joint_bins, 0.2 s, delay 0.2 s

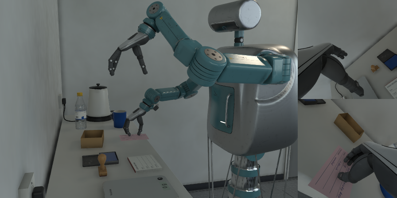R joints 7 58 -17 117 33 -61 41, 445 -354 23, 0 2 -100, 100 -6 0, 34, tips 16 22 124, 21 72 125, 4 71 125. L joints 96 19 -53 93 54 -110 55, 546 99 383, 0 0 -100, -100 0 0, 96, tips 15 12 123, 21 -106 124, 4 -106 125. Torso joints 323. Camera 719 1109 454, -23 -96 -16, -97 24 0

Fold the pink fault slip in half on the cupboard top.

118 134 132 134 129 134 129 91 128 128 128 128 128 128 128 128 128 128 128 128 128 128 128 128 255 128 128 128 128 128 128 128 128 128 128
